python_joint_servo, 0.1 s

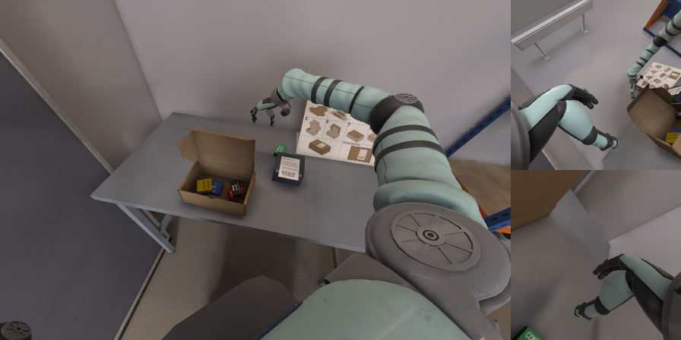R joints 75 75 -70 73 119 -54 -17, 621 -393 184, 12 -15 -98, 79 61 0, 61, tips 13 2 105, 18 76 106, 4 76 105. L joints 46 19 36 115 131 -129 25, 453 223 367, 31 -65 -70, -32 62 -72, 65, tips 12 0 105, 18 -78 105, 4 -78 105. Torso joints 265. Base. Head -30 43. Camera 118 -43 570, 56 -37 -75, -50 -86 5
right.servo_j([1.305, 1.306, -1.229, 1.267, 2.069, -0.939, -0.302])
right.gripper.move(0.061)
right.move_thumb(0.013, 0.002, 0.105)
right.move_index(0.018, 0.076, 0.106)
right.move_middle(0.004, 0.076, 0.105)
left.servo_j([0.809, 0.327, 0.635, 2.011, 2.288, -2.246, 0.434])
left.gripper.move(0.065)
left.move_thumb(0.012, 0.000, 0.105)
left.move_index(0.018, -0.078, 0.105)
left.move_middle(0.004, -0.078, 0.105)
torso.move(0.265)
base.move(0.000, 0.000, 0.000)
head.move(-0.527, 0.753)

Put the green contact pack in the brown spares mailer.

right.servo_j([1.195, 1.306, -1.223, 1.203, 2.125, -0.845, -0.456])
right.move_thumb(0.013, 0.001, 0.105)
left.servo_j([0.806, 0.323, 0.635, 2.010, 2.287, -2.248, 0.430])
left.move_thumb(0.013, 0.000, 0.105)
left.move_index(0.018, -0.079, 0.105)
left.move_middle(0.004, -0.079, 0.105)
torso.move(0.266)
